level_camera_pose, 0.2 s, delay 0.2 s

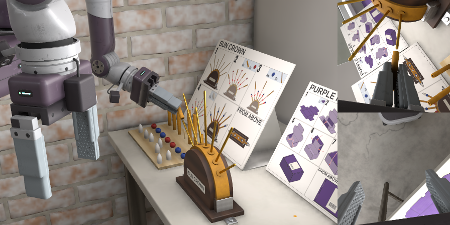R -138 243 503, 0 100 0, 38 0 92, 94. L -4 383 1119, 81 45 -37, -20 81 55, 10. Base. Camera 1317, -2 34 94, 100 5 0
R465561376500600500538500592094 L499596530581545463480581555010 B500500500

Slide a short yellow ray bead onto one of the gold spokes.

L500598527581545463480581555007
